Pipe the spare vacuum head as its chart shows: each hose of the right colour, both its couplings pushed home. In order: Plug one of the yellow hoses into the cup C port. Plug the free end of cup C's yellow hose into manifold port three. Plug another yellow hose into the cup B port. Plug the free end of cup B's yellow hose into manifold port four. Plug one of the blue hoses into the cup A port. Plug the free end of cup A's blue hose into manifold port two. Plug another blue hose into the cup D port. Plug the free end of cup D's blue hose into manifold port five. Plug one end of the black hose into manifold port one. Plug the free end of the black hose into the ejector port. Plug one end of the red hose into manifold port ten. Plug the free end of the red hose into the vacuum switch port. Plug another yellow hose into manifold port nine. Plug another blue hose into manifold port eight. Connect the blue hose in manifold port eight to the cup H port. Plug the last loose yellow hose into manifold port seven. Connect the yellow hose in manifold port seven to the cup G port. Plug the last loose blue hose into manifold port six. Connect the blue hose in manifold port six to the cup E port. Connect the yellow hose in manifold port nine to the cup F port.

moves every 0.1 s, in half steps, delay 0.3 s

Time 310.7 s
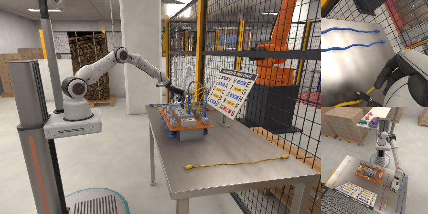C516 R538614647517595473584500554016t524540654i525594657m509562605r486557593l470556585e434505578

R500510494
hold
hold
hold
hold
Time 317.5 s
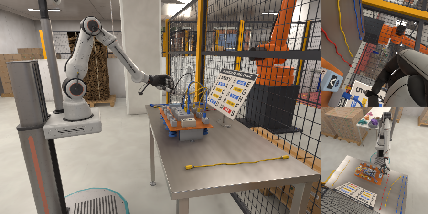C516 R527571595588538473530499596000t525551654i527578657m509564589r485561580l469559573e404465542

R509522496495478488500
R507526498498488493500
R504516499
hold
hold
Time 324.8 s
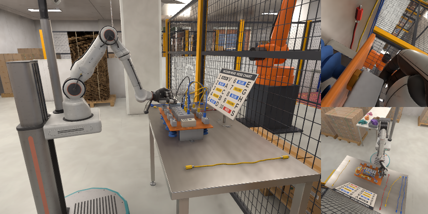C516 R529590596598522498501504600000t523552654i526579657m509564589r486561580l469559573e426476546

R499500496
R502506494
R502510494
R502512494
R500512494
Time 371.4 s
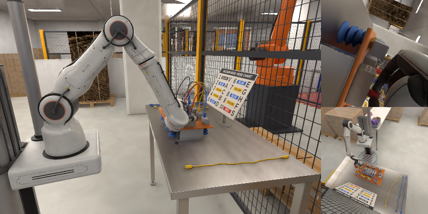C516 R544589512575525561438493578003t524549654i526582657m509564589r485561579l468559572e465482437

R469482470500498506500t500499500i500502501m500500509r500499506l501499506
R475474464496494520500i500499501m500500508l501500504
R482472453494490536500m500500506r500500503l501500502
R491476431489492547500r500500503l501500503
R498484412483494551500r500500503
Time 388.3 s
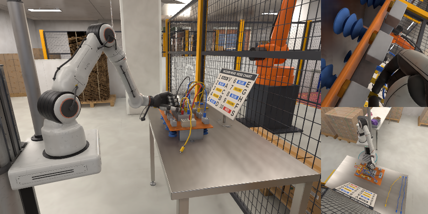C516 R533588541594521473528501596000t524552655i526579657m509564589r485561579l469559572e437482478

hold
R496508493
R493512490
R496516491
R501520490
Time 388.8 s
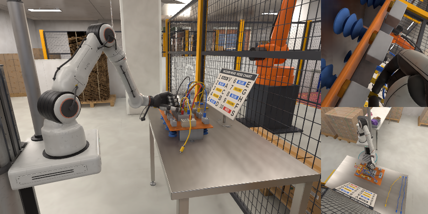C516 R533588541594521473528501596000t524552655i526579657m509564589r485561579l469559572e437482478

R498522491
R495524490
hold
R496516491
hold
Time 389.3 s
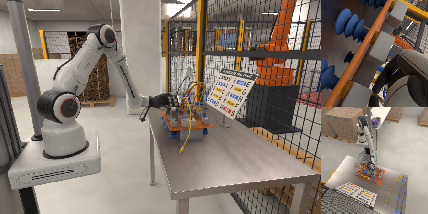C516 R533588541594520473528500596000t524552655i526579657m509564589r485561579l469559572e437483479

hold
R496510493
R498502493
R498496493
R497492495
R497490495
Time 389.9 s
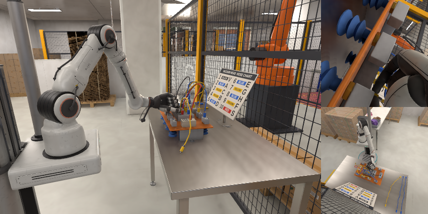C516 R533589541594521473528500596000t524552655i526579657m509564589r485561579l469559572e437483479

hold
hold
hold
hold
R496498493t502523487i505478486
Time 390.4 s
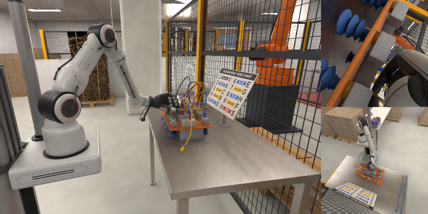C516 R533589541594521472528501596000t525552655i526579657m509564589r485561579l469559572e437482478

R496506493
R496510493
R498512493
R496512491
R495512490
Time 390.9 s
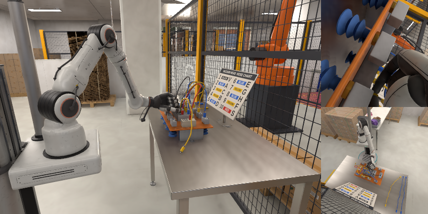C516 R533589541594520473528500596000t524552655i526579657m509564589r485561579l469559572e437483479

hold
R496512491
hold
hold
R498504493t502512494i503488493
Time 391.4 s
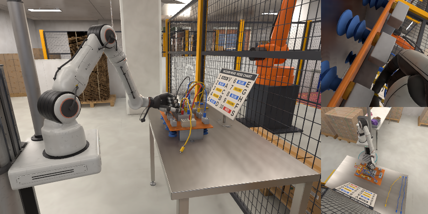C516 R533589541594520473528500596000t524552655i526579657m509564589r485561579l469559572e437483479

R497496495t501500500i500499500l500500501
R499496496t500499500i500501500l500500501
Rt499498500i499502500l501500500
R499496496t499498500l501500500
R497496497t500497500i500502500
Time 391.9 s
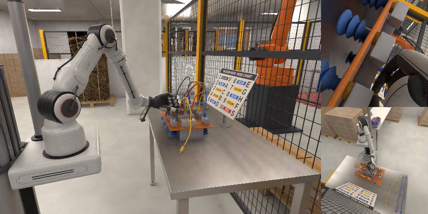C516 R533589541594521472528501596000t524552655i526580658m509564589r485561579l468559572e437483479

R487496501t500492500i499509499m500499506r500497504l501498503
R476494504t500489500i498513498m500499508r501495505l501498504
R469490506t501492500i499509499m500499508r500500507l501497508
R467486507m500500509r500499505l501499505
R476484505501500504500m500500508
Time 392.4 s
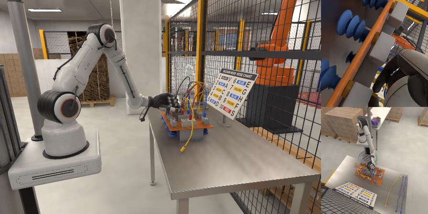C516 R531589541594521472528501596008t524546655i525587657m509563592r486559582l469558574e435482479

R487482502503500511500m500500506r500500503l501500502
R496474501508502523500r500500503l500500502
R498468499510502532500r500500503l500500502
R501464498512500537500m500500501r500500503l500500503
R504466495512498537500r500500503
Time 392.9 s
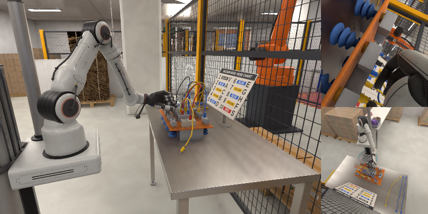C516 R525585543592527473528502596017t525539655i524594656m509562604r486558589l470556581e431477474

R506470493511498528500l501500502
R506478493509500521500
R504490495505500512500
hold
hold
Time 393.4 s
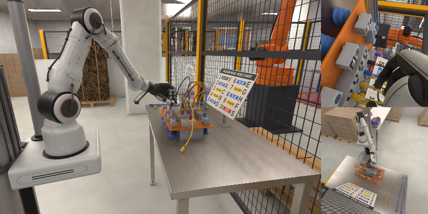C516 R525579543582553476528501596017t525540655i524594656m509562605r486557593l469556584e428469462

hold
B500502500
B500507500
B500514500
B500521500
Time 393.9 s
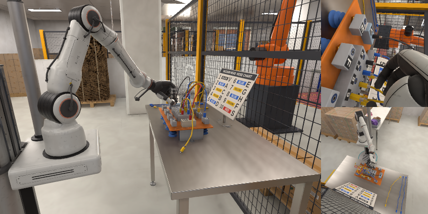C516 R526579543579558477528500596017t525540655i524594656m509562605r486557593l470556584e428468460

B499528500
B499536500
B499542500
B500548500
B499552501
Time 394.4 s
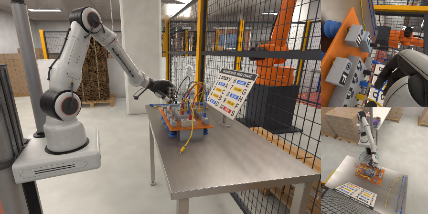C516 R521579555579558478528500596017t525540655i524594656m509562605r486557593l470556584e423468472

B499558501
B499563500
B499566500
B499568500
B499569500
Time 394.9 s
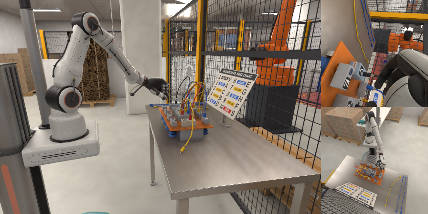C516 R511579583579558478527500596017t525540655i524594656m509562605r486557593l470556584e413468500

B499571501
B499572501
B499571500
B499570500
B499570500
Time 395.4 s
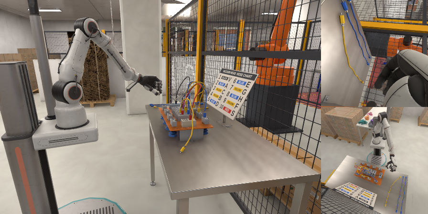C516 R498579620579557478527500596017t525540655i524594656m509562605r486557593l470556584e400468536

B499567500
B499561500
B499558501
B499553501
B499549500
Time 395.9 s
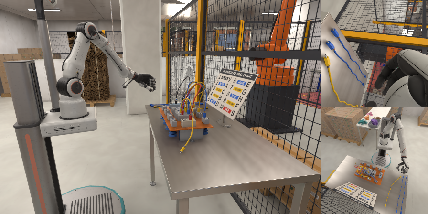C516 R485579654579557477527500596017t525540655i524594656m509562605r486557593l470556584e387468571

B499543500
B500535500
B500529500
B500523500
B499515500
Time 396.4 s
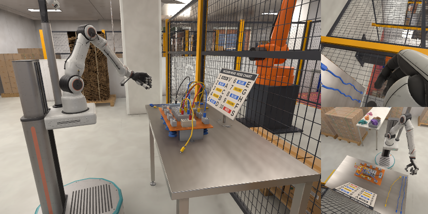C516 R476579678579557477527500596017t525540655i524594656m509562605r486557593l470556584e379468594

B500508500
hold
hold
hold
hold
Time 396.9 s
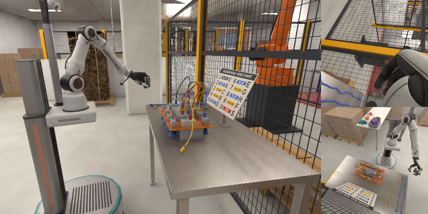C516 R474579685579557478527500596017t525540655i524594656m509562605r486557593l470556584e376468601

R504504495506498502500
R509510490513496506500
R513514485518496511500
R518518482523494515500
R519522478524494517500
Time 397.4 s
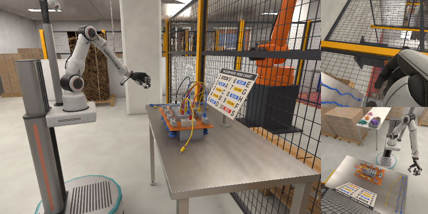C516 R475580684578559480526498596017t525540655i524594656m509562605r486557593l470556584e377468601

R519524478524494519500
R518520480521496521500
R517520478519496522500
R517520478519496522500
R516518480517498522500
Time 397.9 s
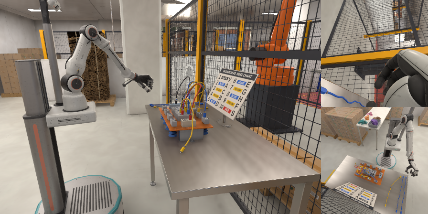C516 R479586681569573497523482596017t525540655i524594656m509562605r486557593l470556584e381468597

R516518482514498523500
R516516482514498525500
R514516481512498524500
R511516482511498526500
R513516485511498526500
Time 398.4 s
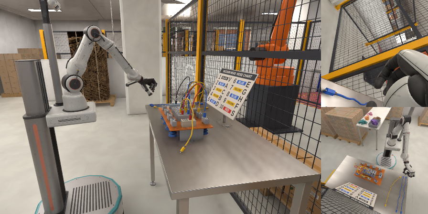C516 R483592678552585510526473593017t525540655i524594656m509562605r486557593l470556584e388470594

R513516483509498528500
R513516485506498529500
R511516484506498531500
R510516486503500532500
R510516486501500534500
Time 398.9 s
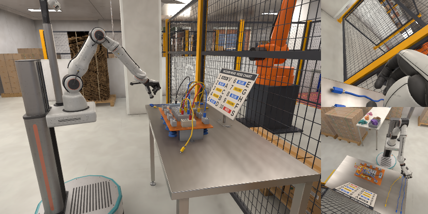C516 R485598674527594519531473591017t525540655i524594656m509562605r486557593l470556584e398474592

R510518488498500537500
R507520490496500536500
R506520493494500536500
R503518497490502533500
R501514498490502528500
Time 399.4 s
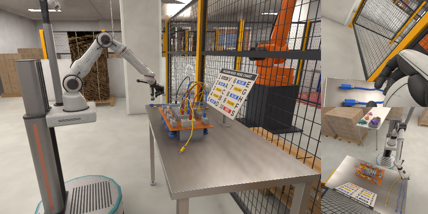C516 R487604671495598518538485591017t525540655i524594656m509562605r486557593l470556584e409482593

R498510499494502519500
R501504498497502510500
hold
R498496499
hold
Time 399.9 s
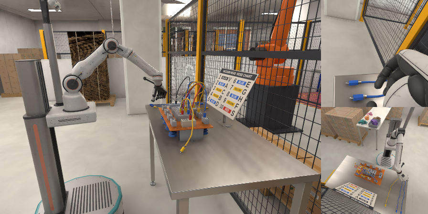C516 R486608671473596512540500592017t525540655i524594656m509562605r486557593l470556584e416489595

hold
hold
R493514504
R485530510
R479542515500502500500
R481542515
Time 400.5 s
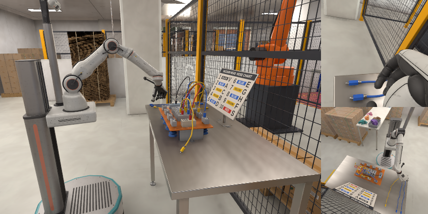C516 R486608671473596512541500591017t525540655i524594656m509562605r486557593l470556584e417490596

R484540512
R487534509
R490526505
R491518502
R494508498
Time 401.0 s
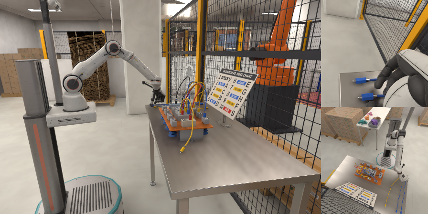C516 R482619675473596512541500591017t525540655i524594656m509562605r486557593l470556584e418494599

Rt499500500
Ri500499500
hold
Rt500502500i500498500
Rt500504500i500496500
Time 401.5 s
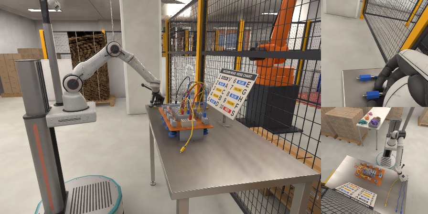C516 R480623675474596512541500591016t524540654i524593656m509562605r486557593l470556584e419495600

Ri500496501
Ri501496501
Rt500502501i501496501
Ri501495500
Rt500503500i500495500
Rt500503500i500495500
Rt499503500i500495500
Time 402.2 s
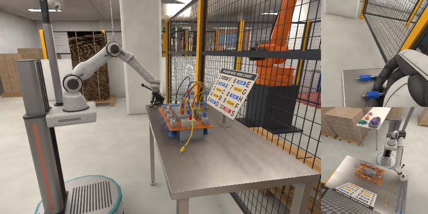C516 R480623676474596512541500591009t525545654i526587657m509562605r486557593l470556584e419495600

Rt499500500i500499500m500500499
Rt500502499i500498498m500500496r500500497l500500497
Rt501504498i501496497m500499495r500500496l501500496
Rm500500495r500500496
Rt500504499i501496499m500500495r500500496l501501496
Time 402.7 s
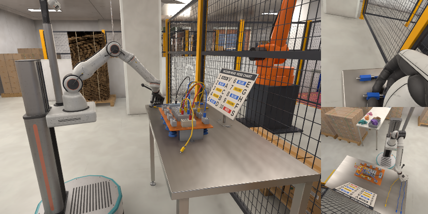C516 R480623676474596512541500591004t525547654i526583657m509562605r486557593l470556584e419495600

Rm500500496r500500496
Rm500500496r500501496l500501497
Rt500505499i500496499m500500496r500501496l500501497
Rm500501496l500501497
R498494499m500501500r499501499l500500499
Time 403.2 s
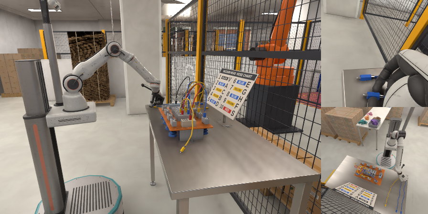C516 R480623675473596512541500591003t525548654i526581655m509562597r486557587l470557578e419495600

R498490499m500500503r499501502l500499502
R499484498t500505499i501495499m500500504
R499478498t501505498i501495498r500500502
R499472498502496494500t501506498i501494498m500501500r500500499l501500500
R495464494501492490500t501507497i501493497m500500498l501501499
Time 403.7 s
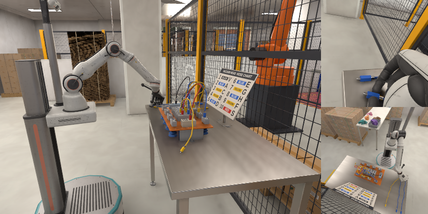C516 R480622676473596512541500591000t525550654i526580656m509562595r485559585l469557577e418494600

R487444488501486482500m500500497r500501498l501501498
R479426479501480475500t500508497i501492496r500501498
R468406466501474469500i502491496m500501498r500501498l500500498
R460398453499470466500t500509496
R452392442497468466500t500510496i502489495
